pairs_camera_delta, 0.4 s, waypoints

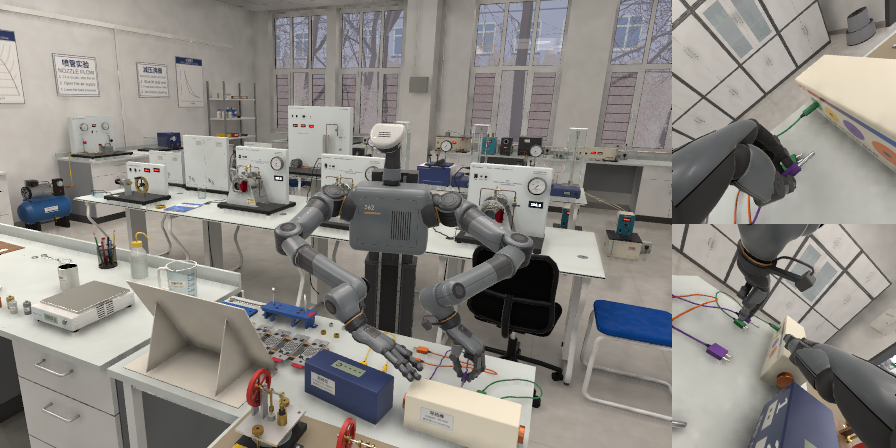R 129 392 1221, 12 98 16, 81 -1 -59, 27, tips 58 103 74, 33 143 97, 6 150 106, -22 144 97. L 353 410 1261, -3 97 25, -89 -14 44, 8, tips 17 -34 123, 25 -59 124, 6 -58 124, -13 -41 58. Base. Camera 780, 2 -97 -26

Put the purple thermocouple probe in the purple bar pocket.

R: position x=+1 y=+1 z=-1 grip=-1 thumb thumb_x=+0 thumb_y=+0 thumb_z=+0 index index_x=+0 index_y=+0 index_z=+0 middle middle_x=+0 middle_y=+3 middle_z=-3 ring ring_x=+0 ring_y=+0 ring_z=+0 | L: position x=-1 y=+2 z=-4 grip=-8 thumb thumb_x=+2 thumb_y=-20 thumb_z=-8 index index_x=-1 index_y=+10 index_z=-4 middle middle_x=+0 middle_y=+11 middle_z=-5 ring ring_x=+0 ring_y=-1 ring_z=-2 | base forward=+0 left=+0 turn_left=+0.0
